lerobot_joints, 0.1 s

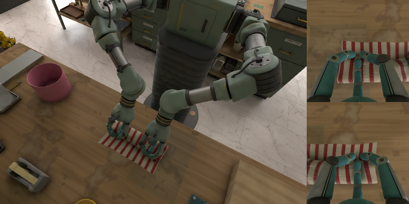R joints 101 13 -127 88 -135 59 18, 655 -67 942, 57 0 -82, -41 -87 -29, 14, tips 0 -15 146, 13 8 146, -13 7 147. L joints 102 15 -128 90 -137 58 19, 654 86 943, 58 -1 -81, 40 -87 30, 14, tips 0 15 146, 13 -8 146, -14 -7 148. Torso joints 406. Base. Camera 850 154 1619, -52 -21 -83, -47 88 7
{"right_j1.pos": 101.4, "right_j2.pos": 12.8, "right_j3.pos": -127.3, "right_j4.pos": 88.2, "right_j5.pos": -134.6, "right_j6.pos": 58.7, "right_j7.pos": 18.4, "right_grip.pos": 10, "right_thumb_x.pos": 0.0, "right_thumb_y.pos": -15.1, "right_thumb_z.pos": 146.4, "right_index_x.pos": 13.3, "right_index_y.pos": 7.9, "right_index_z.pos": 146.2, "right_middle_x.pos": -13.3, "right_middle_y.pos": 6.7, "right_middle_z.pos": 147.1, "left_j1.pos": 101.9, "left_j2.pos": 15.5, "left_j3.pos": -128.0, "left_j4.pos": 90.5, "left_j5.pos": -136.7, "left_j6.pos": 57.8, "left_j7.pos": 19.4, "left_grip.pos": 10, "left_thumb_x.pos": 0.0, "left_thumb_y.pos": 14.6, "left_thumb_z.pos": 146.4, "left_index_x.pos": 13.2, "left_index_y.pos": -8.0, "left_index_z.pos": 146.1, "left_middle_x.pos": -13.5, "left_middle_y.pos": -7.3, "left_middle_z.pos": 147.5, "t1.pos": 406.4, "forward.pos": 0.0, "left.pos": 0.0, "turn_left.pos": 0.0}

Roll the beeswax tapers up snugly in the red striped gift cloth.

{"right_j1.pos": 100.5, "right_j2.pos": 12.8, "right_j3.pos": -128.2, "right_j4.pos": 90.4, "right_j5.pos": -144.2, "right_j6.pos": 60.5, "right_j7.pos": 25.8, "right_grip.pos": 14, "right_thumb_x.pos": 0.0, "right_thumb_y.pos": -15.0, "right_thumb_z.pos": 146.2, "right_index_x.pos": 13.7, "right_index_y.pos": 7.9, "right_index_z.pos": 146.3, "right_middle_x.pos": -21.3, "right_middle_y.pos": 12.6, "right_middle_z.pos": 150.1, "left_j1.pos": 101.0, "left_j2.pos": 15.8, "left_j3.pos": -128.7, "left_j4.pos": 92.8, "left_j5.pos": -146.4, "left_j6.pos": 59.6, "left_j7.pos": 26.1, "left_grip.pos": 13, "left_thumb_x.pos": 0.0, "left_thumb_y.pos": 14.8, "left_thumb_z.pos": 147.1, "left_index_x.pos": 13.8, "left_index_y.pos": -8.6, "left_index_z.pos": 146.1, "left_middle_x.pos": -17.6, "left_middle_y.pos": -11.1, "left_middle_z.pos": 148.5, "t1.pos": 406.0, "forward.pos": 0.1, "left.pos": -0.2, "turn_left.pos": 0.0}
